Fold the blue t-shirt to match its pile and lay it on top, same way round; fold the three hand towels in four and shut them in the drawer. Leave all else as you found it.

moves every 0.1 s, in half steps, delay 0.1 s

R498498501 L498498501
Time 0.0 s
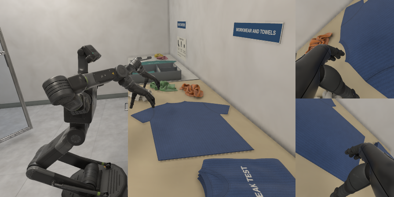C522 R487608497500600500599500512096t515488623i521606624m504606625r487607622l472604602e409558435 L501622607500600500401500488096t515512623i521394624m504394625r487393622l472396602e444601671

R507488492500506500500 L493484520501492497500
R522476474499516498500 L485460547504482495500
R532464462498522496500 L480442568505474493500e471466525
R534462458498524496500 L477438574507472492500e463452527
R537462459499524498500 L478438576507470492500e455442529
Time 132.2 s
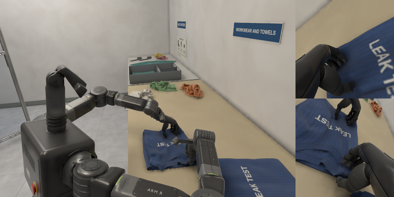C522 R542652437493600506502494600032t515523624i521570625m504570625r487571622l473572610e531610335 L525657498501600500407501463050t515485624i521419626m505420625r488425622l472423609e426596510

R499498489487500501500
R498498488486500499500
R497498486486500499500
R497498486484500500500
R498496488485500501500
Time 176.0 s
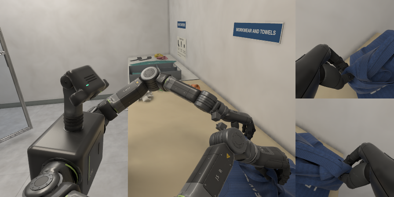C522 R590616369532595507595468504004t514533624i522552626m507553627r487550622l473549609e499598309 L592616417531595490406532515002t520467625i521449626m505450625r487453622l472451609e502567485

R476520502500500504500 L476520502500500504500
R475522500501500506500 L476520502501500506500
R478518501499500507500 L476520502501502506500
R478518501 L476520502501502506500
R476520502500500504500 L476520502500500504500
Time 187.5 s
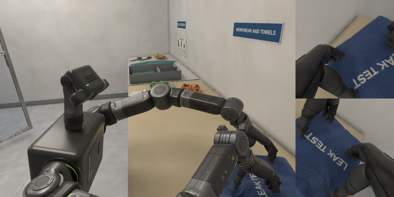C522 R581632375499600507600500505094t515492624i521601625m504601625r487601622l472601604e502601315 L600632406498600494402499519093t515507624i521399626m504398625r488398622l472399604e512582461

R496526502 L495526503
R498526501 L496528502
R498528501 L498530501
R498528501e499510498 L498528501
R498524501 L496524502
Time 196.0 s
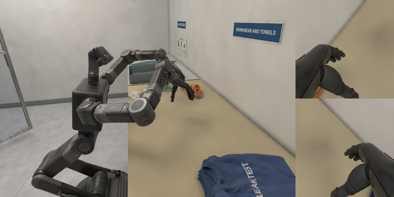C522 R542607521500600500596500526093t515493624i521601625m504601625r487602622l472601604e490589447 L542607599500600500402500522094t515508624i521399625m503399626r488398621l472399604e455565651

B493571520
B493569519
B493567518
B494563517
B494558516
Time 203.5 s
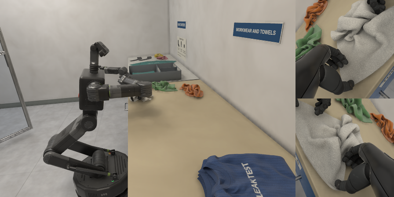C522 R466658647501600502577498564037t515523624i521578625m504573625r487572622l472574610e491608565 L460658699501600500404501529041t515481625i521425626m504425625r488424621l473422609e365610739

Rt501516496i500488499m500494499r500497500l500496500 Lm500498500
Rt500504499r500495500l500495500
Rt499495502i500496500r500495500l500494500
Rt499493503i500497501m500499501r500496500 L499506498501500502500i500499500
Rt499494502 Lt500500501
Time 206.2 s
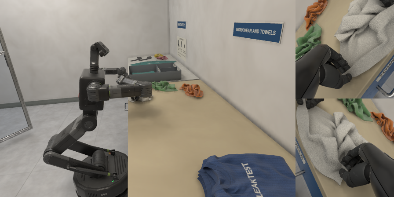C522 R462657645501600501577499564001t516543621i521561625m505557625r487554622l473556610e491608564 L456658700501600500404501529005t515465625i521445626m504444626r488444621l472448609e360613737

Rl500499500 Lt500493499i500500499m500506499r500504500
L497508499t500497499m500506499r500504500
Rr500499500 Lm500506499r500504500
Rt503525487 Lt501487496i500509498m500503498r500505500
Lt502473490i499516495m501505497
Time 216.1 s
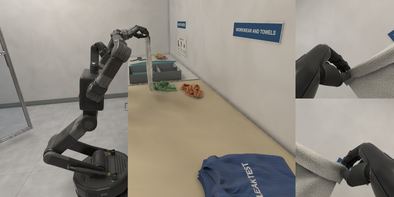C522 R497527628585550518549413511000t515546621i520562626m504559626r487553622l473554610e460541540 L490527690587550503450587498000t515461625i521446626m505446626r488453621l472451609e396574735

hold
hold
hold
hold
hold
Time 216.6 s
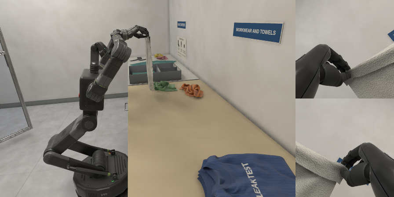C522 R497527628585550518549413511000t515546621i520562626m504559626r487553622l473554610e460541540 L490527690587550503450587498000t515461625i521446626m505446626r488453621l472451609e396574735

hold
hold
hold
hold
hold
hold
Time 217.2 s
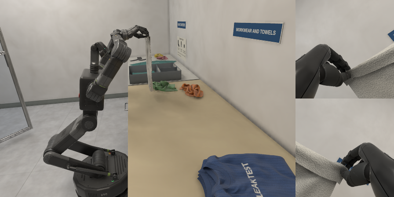C522 R497527628585550518549413511000t515546621i520562626m504559626r487553622l473554610e460541540 L490527690587550503450587498000t515461625i521446626m505446626r488453621l472451609e396574735

hold
hold
hold
hold
hold
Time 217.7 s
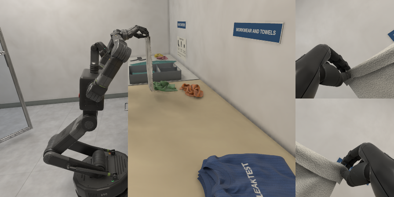C522 R497527628585550518549413511000t515546621i520562626m504559626r487553622l473554610e460541540 L490527690587550503450587498000t515461625i521446626m505446626r488453621l472451609e396574735

hold
hold
hold
hold
hold
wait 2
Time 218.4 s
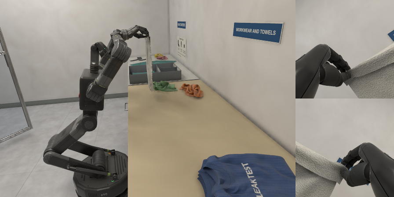C522 R497527628585550518549413511000t515546621i520562626m504559626r487553622l473554610e460541540 L490527690587550503450587498000t515461625i521446626m505446626r488453621l472451609e396574735

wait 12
B498495499
B495485497
B492472494
B488461492
B484451490
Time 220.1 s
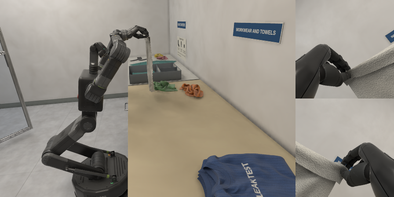C522 R497527617585550516549413510000t515546621i520562626m504559626r487553622l473554610e459541528 L490527679587550501450587499000t515461625i521446626m505446626r488453621l472451609e398574725

B481443489
B481439488
B479435487
B479435487
B479437487
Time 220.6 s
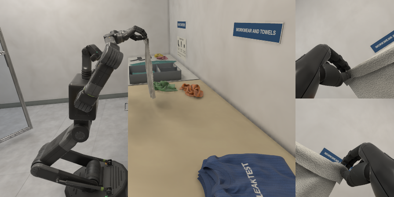C522 R494527579586550513549413508000t515546621i520562626m504559626r487553622l473554610e452541493 L490527641587550498450587501000t515461625i521446626m505446626r488453621l472451609e399574692

B481441488
B483447489
B486456491
B489466493
B493477495
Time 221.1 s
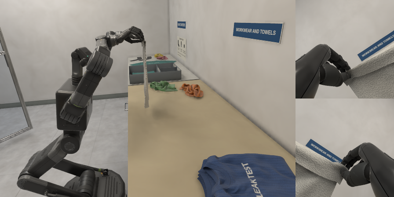C522 R490527547586550510550413506000t515546621i520562626m504559626r487553622l473554610e445541464 L488527610587550495450587503000t515461625i521446626m505446626r488453621l472451609e399575665

hold
hold
hold
hold
hold
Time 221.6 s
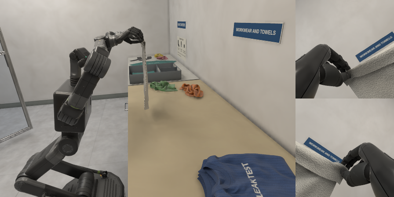C522 R490528547586550509550413506000t515546621i520562626m504559626r487553622l473554610e444541462 L488528609587550494450587503000t515461625i521446626m505446626r488453621l472451609e400575662

hold
hold
R497498499 L497498499
hold
hold
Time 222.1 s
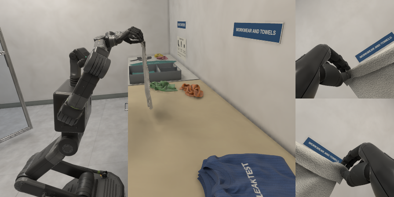C522 R489527546586550509550413506000t515546621i520562626m504559626r487553622l473554610e444541462 L488527608587550494450587503000t515461625i521446626m505446626r488453621l472451609e400575662

hold
hold
R491506475499498503500 L489504476501498502500
R486514458500498504500 L479512457500496504500
R484518442499496507500 L474516444501496506500
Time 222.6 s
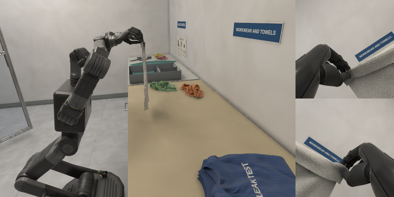C522 R488529542585551510551414507000t515546621i520562626m504559626r487553622l473554610e444542457 L487529605586551495449586502000t515461625i521446626m505446626r488453621l472451609e400573661

R484518442499496507500 L474518444502496508500
R484518445499496507500 L476518447500496509500
R486518449499496507500e489516447 L475518450499496507500e523480483
R485518447499496507500 L475518450499496507500
R484516445499498507500 L476518447501496506500
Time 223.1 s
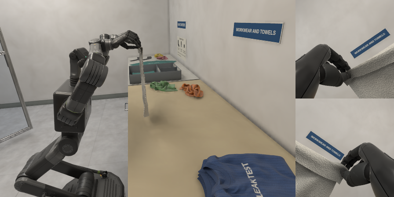C522 R485534529582556513556417509000t515545621i520562626m504559626r487553622l473554610e443547443 L481534592583556498444583500000t515461625i521446626m505446626r488453621l472451609e405568657

R484518445499498507500 L475516445502496508500
R485518447499496507500 L476516447502496508500e524470473
R485516447499496507500 L474518448499496507500e531474469
R485516447498496508500 L477520449499496507500e530472468
R485518447498496508500 L477518449501496506500
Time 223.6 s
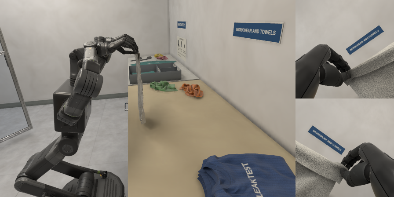C522 R481540515578561515560421512000t515545621i520562626m504559626r487553622l473554610e440554430 L475540578579562501439579499000t515461625i521446626m505446626r488453621l472451609e411560650

R485516451499496507500 L476514452501496506500
R489510467 L483510468
R495502487
L497500504501500502500
L498498505
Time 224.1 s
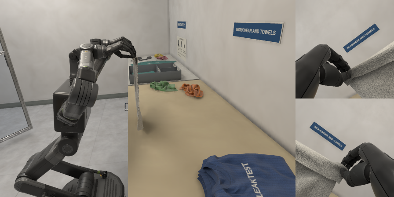C522 R479542509575564516562423513000t515545621i520562626m504559626r487553622l473554610e438558424 L472542572577564503436577498000t515461625i521446626m505446626r488453621l472451609e414555645

hold
hold
hold
hold
hold
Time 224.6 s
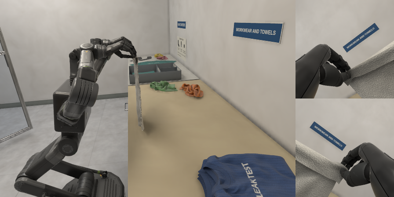C522 R479542509575564516563423513000t515545621i520562626m504559626r487553622l473554610e438558424 L471542572577564503436577498000t515461625i521446626m505446626r488453621l472451609e414555645

hold
hold
R497498499
hold
hold
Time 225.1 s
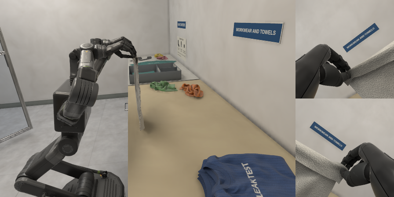C522 R479542509575564516563423513000t515545621i520562626m504559626r487553622l473554610e438558424 L472542572577564503436577498000t515461625i521446626m505446626r488453621l472451609e414555645

hold
hold
hold
hold
hold
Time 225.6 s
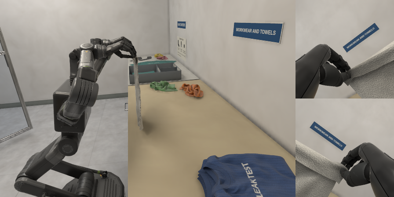C522 R479542509575564516563423513000t515545621i520562626m504559626r487553622l473554610e438558424 L472542572577564503436577498000t515461625i521446626m505446626r488453621l472451609e414555645

hold
hold
hold
hold
hold
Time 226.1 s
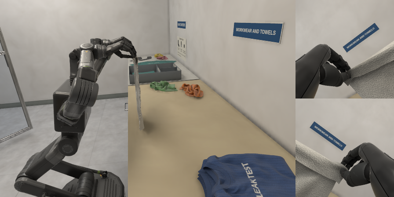C522 R479542509575564516563423513000t515545621i520562626m504559626r487553622l473554610e438558424 L472542572577564503436577498000t515461625i521446626m505446626r488453621l472451609e414555645

hold
hold
hold
hold
hold
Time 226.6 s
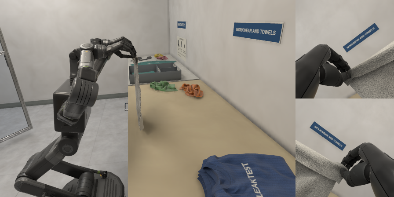C522 R479542509575564516563423513000t515545621i520562626m504559626r487553622l473554610e438558424 L472542572577564503436577498000t515461625i521446626m505446626r488453621l472451609e414555645

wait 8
R517508502499500503500 L518510504
R537520505 L537520505499500503500
R551528506500500504500e515516499 L549528507
R550528504 L551528506500500504500
R548526504499500503500 L549526505
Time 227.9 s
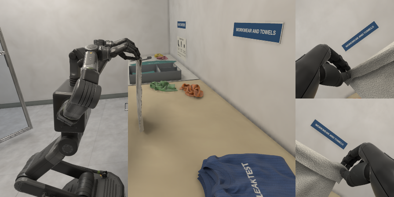C522 R487547510574566516564425514000t515545621i520562626m504559626r487553622l473554610e441561424 L479546573576565503435576498000t515461625i521446626m505446626r488453621l472451609e417559646

R546526505499500503500 L544526505499500503500
R544530505499500503500 L544530505499500503500e514518504
R544534505500500504500 L543536508500500504500
R541538505500500504500 L542538506500498504500
R541538505500500504500e513514502 L542538506500500504500
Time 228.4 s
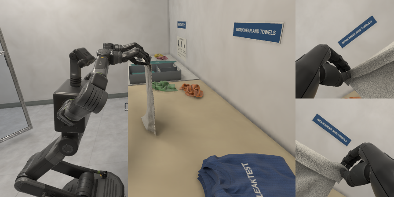C522 R499555511571568515567427514000t515545621i520562626m504559626r487553622l473554610e446566425 L491555574573568503432573498000t515461625i521446626m505446626r488453621l472451609e422564647

R541538505499500503500e514518501 L541536505500500504500
R543536504499500503500e515518503 L542536506500500504500
R543538504498500505500 L542538506500500504500
R543536504 L542538506500500504500
R541538505500500504500 L542538506500500504500
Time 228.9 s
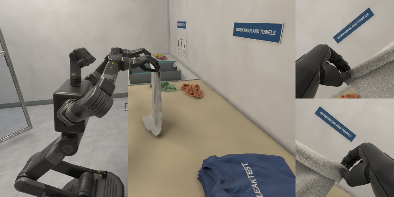C522 R510565513568571514570430515000t515545621i520562626m504559626r487553622l473554610e450571426 L503565576570571503429570498000t515461625i521446626m505446626r488453621l472451609e427569647

R541536505500500504500 L542538506500500504500
R541536505498500505500 L542536506499500503500
R544536505 L542538506500500504500e518518495
R544538505500500504500 L544536505500500504500e517514493
R543536504500500504500 L542536506500500504500e515514494
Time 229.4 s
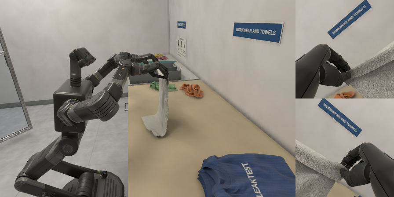C522 R522576514566574514572433516000t515545621i520562626m504559626r487553622l473554610e455576428 L514576577567574503426567498000t515461625i521446626m505446626r488453621l472451609e431574646

R543536504500500504500 L542538506500500504500e517516493
R541536505499500503500 L542536506500500504500
R541536505500500504500r500499500e515510515 L542536506499500503500
R541536505498502505500 L542536506499498503500
R543536504 L544538505500500504500
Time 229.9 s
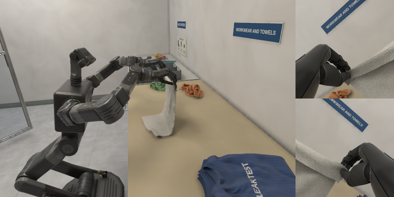C522 R533586515562577514576437516000t515545621i520562626m504559626r487552622l473554610e459580431 L525586578564577502423564498000t515461625i521446626m505446626r488453621l472451609e436578644

R544538505499500503500 L544538505500500504500
R543536504500500504500 L542536506500500504500
R543536504498500505500i500479492 L542536506498500505500
R543536504498500505500 L542536506
R544536505 L542536506500500504500
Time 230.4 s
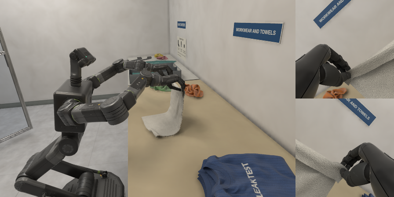C522 R545597517559580512578440517000t516545621i522562626m504559626r487552622l473554610e463585436 L537596580560580502420560497000t515461625i521446626m505446626r488453621l472451609e441584641

R544536505500500504500t503524487i497479492e517512523 L544536505500500504500e521510480
R540534506 L541534505500500504500
R524518503t503525487m500487494 L524520503
R507504501500500500500l500499500
hold
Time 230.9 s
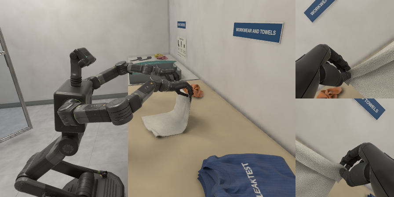C522 R554605518556582512580442517000t516544621i523561626m504558626r487552622l473554610e466587440 L546605581557582502418557498000t515461625i521446626m505446626r488453621l472451609e444586638

hold
R497498499 L498498501
hold
Rr500499500
hold
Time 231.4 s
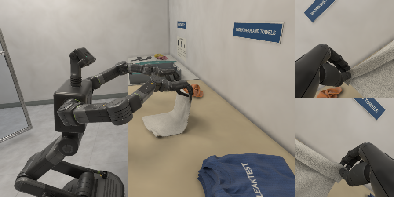C522 R554605518556582512580443517000t516544621i523561626m504558626r487552622l473553610e466587440 L546605581557582502418557498000t515461625i521446626m505446626r488453621l472451609e444586638

hold
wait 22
R511496503501500497500 L511496503500498496500
R526498506502500495500 L524498507501498493500
R534500509502500492500 L534500509501500493500
R533500510501500490500 L534500509501500493500
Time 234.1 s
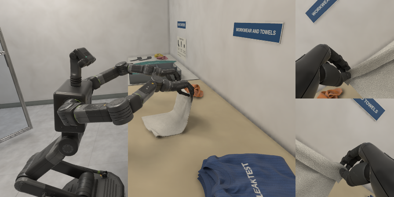C522 R557605519558580513579441516000t516544621i523561626m504558626r487551622l473553610e468589442 L550604582560580503420560497000t515461625i521446626m505446626r488453621l472451609e446587637

R533496510501500490500 L533498507500500491500
R533496510502500492500i497478491 L531496506500500491500
R532498508502500492500e511504524 L532498508500500491500
R532498508502500492500e511506524 L532498508501500490500
R532496508501500490500 L532498508501500490500
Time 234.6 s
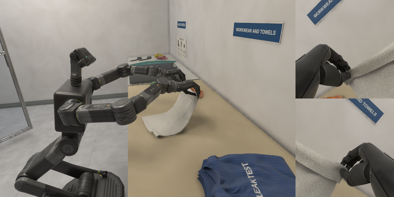C522 R567605521564576514574435516000t515545621i520562626m503558626r487551622l473553610e470590447 L559605584565576502424565497000t515461625i521446626m505446626r488453621l472451609e449591633

R533498510501500490500 L532498508500500491500
R533498510502500492500 L533498507500500491500e513510482
R529498507502502492500 L532498508500500491500e511508483
R516498505 L518496504
R505498502
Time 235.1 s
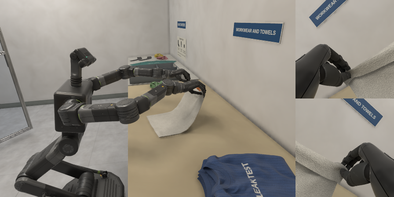C522 R575605524569571514570430514000t514545621i520562626m503558626r487551622l473553610e473594453 L568605586570571502429570497000t515461625i521446626m505446626r488453621l472451609e452593630

hold
hold
hold
hold
hold
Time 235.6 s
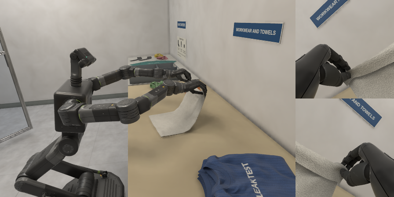C522 R576605524569571514569429514000t514545621i520562626m503558626r487551622l473553610e473594453 L568604586571571502429571497000t515461625i521446626m505446626r488453621l472451609e452593630

R496498502 L498498501
hold
hold
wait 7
R497498499500498500500 L494496501
R490504499498496505500 L480496497500498504500
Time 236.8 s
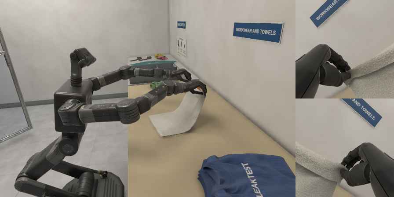C522 R576605524569571514569429514000t514545621i520562626m503558626r487551622l473553610e473594453 L568605586571571502429571497000t515461625i521446626m505446626r488453621l472451609e452593630

R485510497498496508500 L467496493500496509500
R480512497497494511500 L458496489500494512500
R480514497498494513500 L456496490500494512500
R480514497498494513500 L458496489500494512500
R481514499497494511500 L458496491501494513500
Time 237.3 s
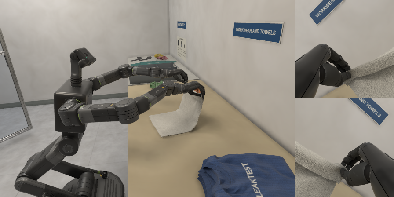C522 R572608524562577516574436519000t515545621i520562626m503558626r487551622l473553610e472592450 L560605584565576505424565494000t515461625i521446626m505446626r488453621l472451609e449590633

R481514499497494511500 L458496489499494514500e494478501
R480514497498494513500 L458498489498494513500e494478501
R477518495496496514500 L458508491500496512500
R471524493495498512500e494492489 L461524492500496512500
R469526494497498511500 L464530492498498513500
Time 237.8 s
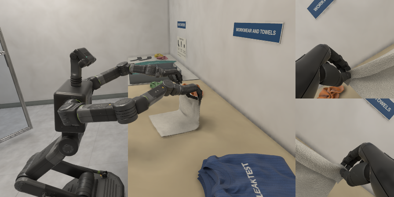C522 R567613523553583516580444524000t515544621i519561626m503558626r487551622l473553610e470591448 L549606582556583507418556490000t515461625i521446626m505446626r488453621l472451609e447586634

R468526492497498511500 L466532491498498513500
R468528492495498512500 L466532491498500513500
R469526494495500512500 L465532490498500513500
R469524494497500511500 L463532491498500513500
R468524492497500511500 L463532491500498512500
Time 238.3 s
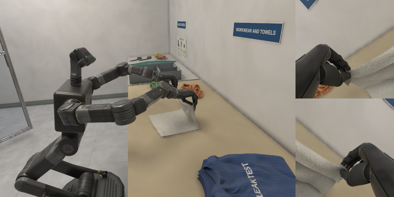C522 R559621521545588514584453527000t515544622i519561626m503558626r487551622l473553610e469591444 L540615579547588506413547488000t515461625i521446626m505446626r488453621l472451609e446588636

R468526492497498511500 L464530492500498512500
R468526492495498512500 L466530491500498512500
R470526491496498514500 L466532491498500513500
R469526494498498513500e495496491 L465534490498500513500e499504503
R469526494497500511500 L464532492498498513500e499502503
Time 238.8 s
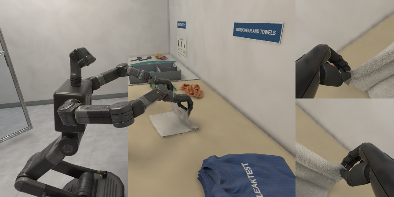C522 R551628519535593512588463529000t515544622i519561626m503558626r487551622l473553610e467591440 L531624577537593505408538487000t515461625i521446626m505446626r488453621l472451609e445590638

R468524492495500512500 L464530492500498512500e499504503
R468526492495500512500 L464532492500500512500e502508499
R471524493497498511500 L466532491498500513500
R469528494497498511500 L466534491498498513500
R470526491497498511500 L467530493498498513500
